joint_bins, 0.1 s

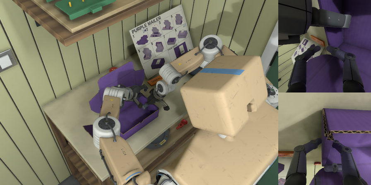R joints 101 16 -117 99 -57 -17 81, 478 -142 24, 40 7 -91, -1 100 7, 9, tips 0 -15 145, 0 10 145. L joints 86 -7 -101 45 -30 21 57, 521 -144 91, 15 -76 -63, 20 65 -73, 16, tips 0 13 143, 0 -19 146. Torso joints 484. Base. Camera -123 451 1053, 50 -45 -74, -67 -75 0

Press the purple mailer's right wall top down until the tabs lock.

128 128 128 128 128 128 128 12 128 128 128 128 128 128 128 128 128 128 128 128 128 120 128 128 128 128 128 128 128 128 128 128
